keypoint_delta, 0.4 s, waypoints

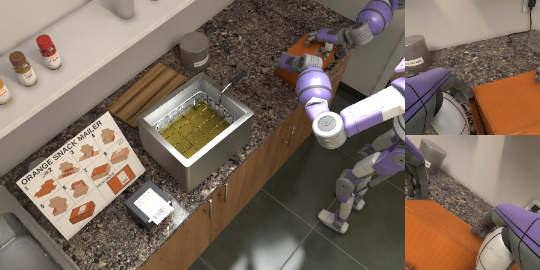R 470 1211 1229, -15 98 13, -73 -20 65, 77, tips 15 3 125, 21 94 125, 4 95 125, -13 92 122. L 360 1231 1149, 28 91 32, 77 -1 -64, 90, tips 16 7 123, 22 -98 125, 4 -98 125, -12 -99 122. Base. Camera 2234, 0 83 55, 100 1 0

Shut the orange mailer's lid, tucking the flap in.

R502502496492496508516507485t500502500i500498500m500498500r500499500 L502511501497499502503501495t499497501i499500500m500501500r500500500 B500500500
